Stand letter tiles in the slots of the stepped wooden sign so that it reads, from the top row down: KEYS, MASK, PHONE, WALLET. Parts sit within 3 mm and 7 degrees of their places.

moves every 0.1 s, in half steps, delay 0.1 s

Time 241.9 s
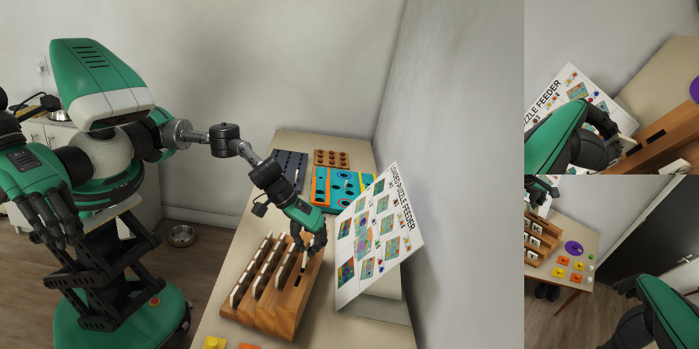C529 R416596370500600499586499449096t515488623i521606624m504606625r487607622l472604602e322590388 L536643417510599507406507533003t515462624i523444625m506444625r489458556l478459551e477611501

L496518502502506501500
L499514502
hold
L498498499
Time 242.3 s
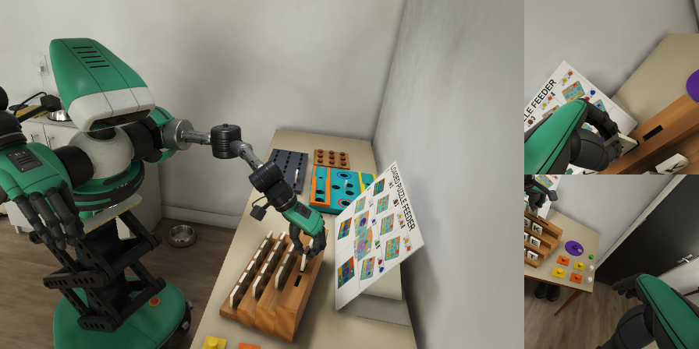C529 R416596370500600499586499449096t515488623i521606624m504606625r487607622l472604602e322590388 L536646417510599507407507536003t515462624i523444625m506444625r490458556l478459551e478613502

L497498501
hold
hold
L500500500499500497500
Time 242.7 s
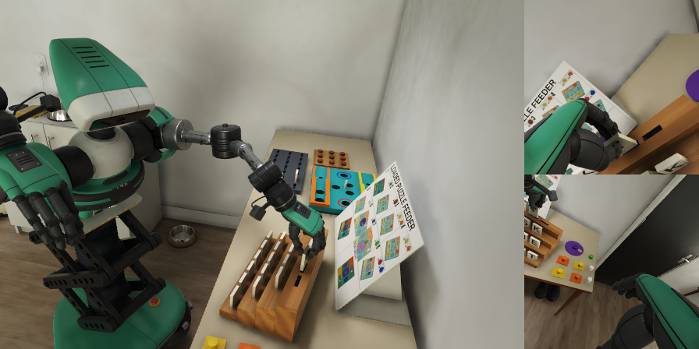C529 R416596370500600499586499449096t515488623i521606624m504606625r487607622l472604602e322590388 L536646417510599507407507535003t515462624i523444625m506444625r489458556l478459551e478613502

L500502500
L502504501501502498500
L502506501
L500510500500500500500
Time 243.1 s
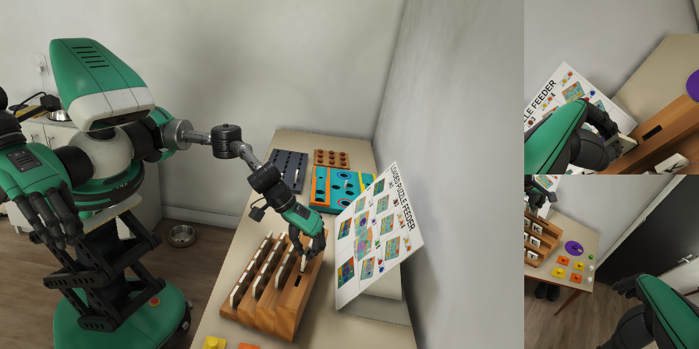C529 R416596370500600499586499449096t515488623i521606624m504606625r487607622l472604602e322590388 L536647417511599507407508536003t515462624i523444625m506444625r489458556l478459551e478613503

L500514500
L500516500
L500516500
hold
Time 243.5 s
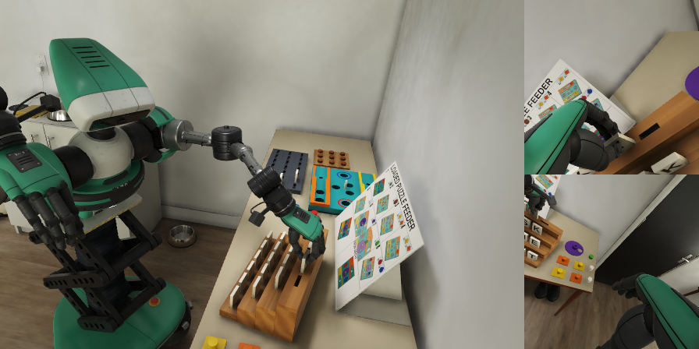C529 R416596370500600499586499449096t515488623i521606624m504606625r487607622l472604602e322590388 L536650417511599507407508536003t515462624i523444625m506444625r490458556l478459551e479615503

hold
hold
hold
hold
L499500502t501493498i499504499m500503499
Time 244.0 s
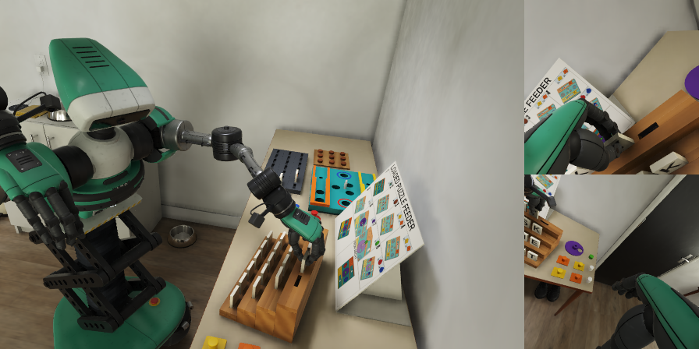C529 R416596370500600499586499449096t515488623i521606624m504606625r487607622l472604602e322590388 L536650417511599507407508536003t515462624i523444625m506444625r489458556l478459551e479615503

L497500501t499500500i500501500m500501500
Lt500501500i500499500m500499500
Lt500501500i500498500m500498500
Lt500501500i500497500m500497500
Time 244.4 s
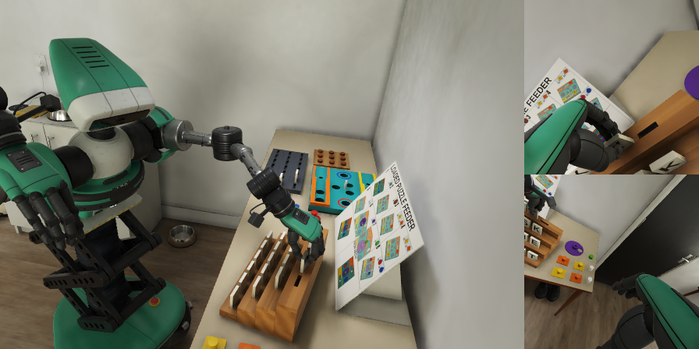C529 R416596370500600499586499449096t515488623i521606624m504606625r487607622l472604602e322590388 L536650417511599507407508536007t515465624i523443625m506443625r489458556l478459551e479615503

Lt500502500
Li500498500m500498500
L499488502r500501504l500501501
L499468502l501502505
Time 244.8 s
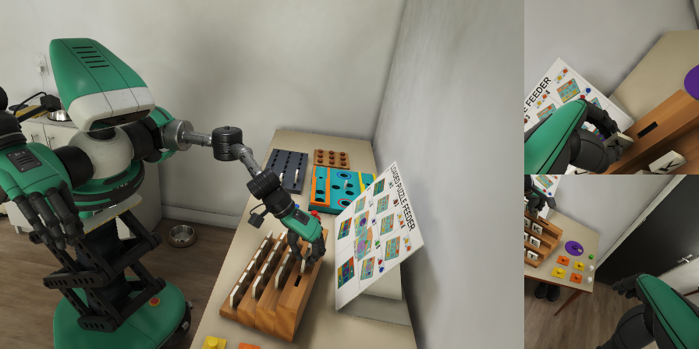C529 R416596370500600499586499449096t515488623i521606624m504606625r487607622l472604602e322590388 L536650417511599507407508536011t515466624i523440625m507440625r490458557l478459551e479615503

L498452511t500504500i500496500m500496500r500501507l500501504
L495450529i500496500l501501506
L493460560r500501505
L489482591500498500500r500500502l501501504e536490597
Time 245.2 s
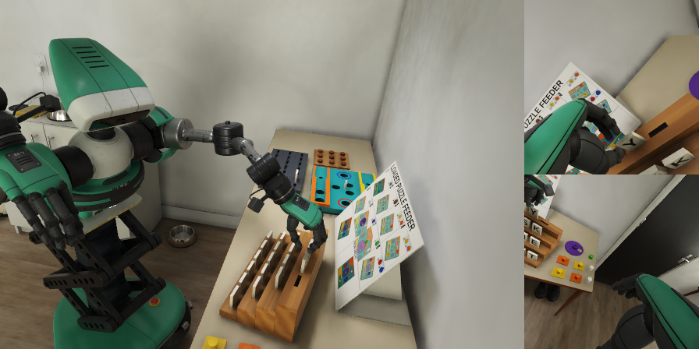C529 R416596370500600499586499449096t515488623i521606624m504606625r487607622l472604602e322590388 L535640424512599507407509536019t515470624i523436625m507436625r490459564l479461558e481611510

L486500608r500500501l500500502e534498617
L485508614501498503500r500500501e525508616
L484508616501496503500e513510616
L482508615501496503500e504510613
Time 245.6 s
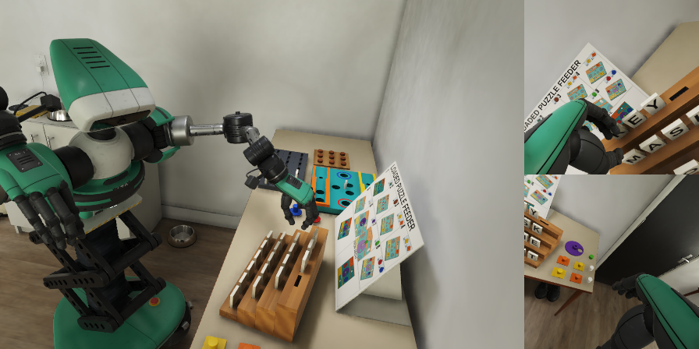C529 R416596370500600499586499449096t515488623i521606624m504606625r487607622l472604602e322590388 L532641447512599506406509534019t515470624i523436625m507436625r490460566l478461560e487612535

L482510615501496503500e495512608
L485510614501494503500e487514606
L486510617502494504500e478514605
L484512616502494504500e470516603
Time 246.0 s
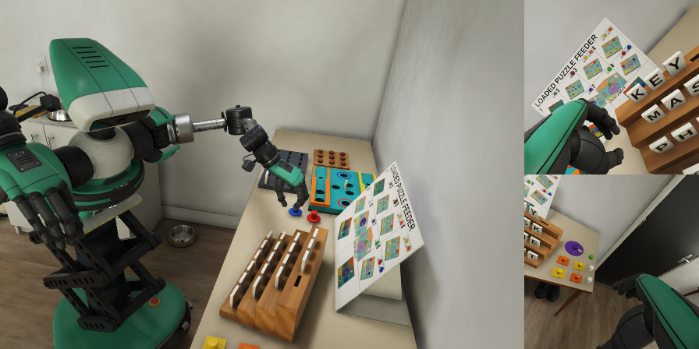C529 R416596370500600500586500449096t515488623i521606624m504606625r487607622l472604602e322591388 L528643471511599507405509531019t515470624i523436625m507436625r490460566l478461560e485615558

L485510614501494503500e462512598
L483512613501494503500
L485514614501494503500
L485516614502494501500
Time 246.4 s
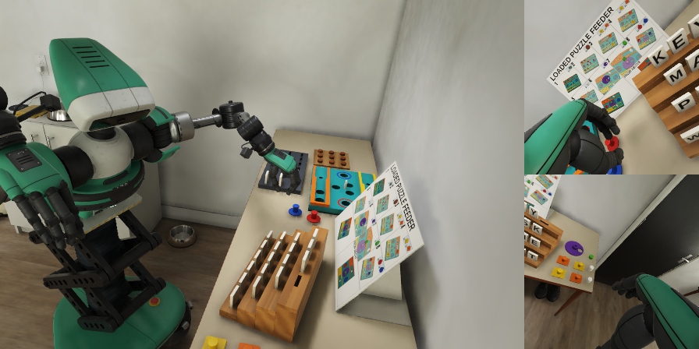C529 R416596370500600499586499449096t515488623i521606624m504606625r487607622l472604602e322590388 L525645495511599507404508527019t515470624i523436625m507436625r490460566l478461560e475618579

L485516614502494501500
L483514613501494503500
L485514614501494503500
L486514612
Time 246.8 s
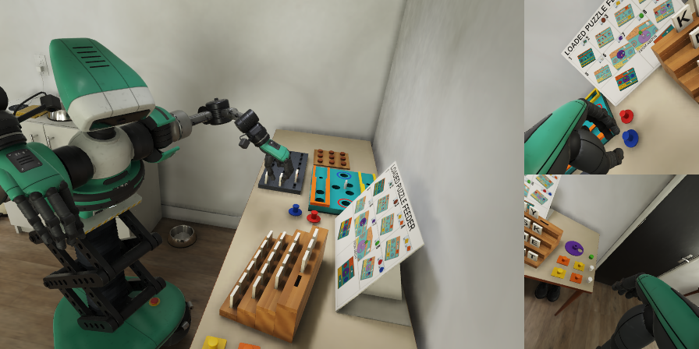C529 R416596370500600499586499449096t515488623i521606624m504606625r487607622l472604602e322590388 L522649519510599508403508523019t515470624i523436625m507436625r490460566l478461560e458622597

L486514612500496500500e401518558
L484516611500496500500e401526547
L484518611499496502500e400524537
L486518612499496502500e401518528
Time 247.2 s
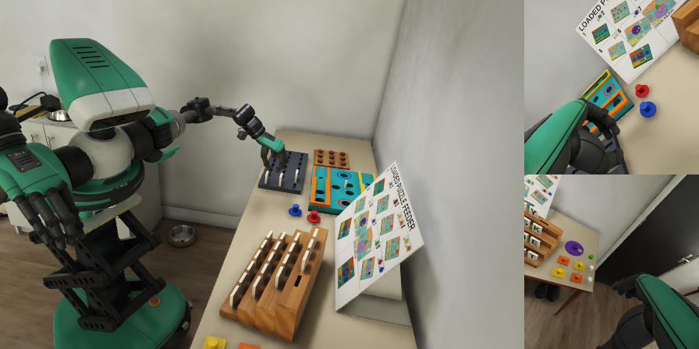C529 R416596370500600499586499449096t515488623i521606624m504606625r487607622l472604602e322590388 L518652543509599508402508520019t515470624i523436625m507436625r490460566l478461560e436627607

L486522608e406516519
L487534594e414516513
L491546571500498500500e437512505
L494556538
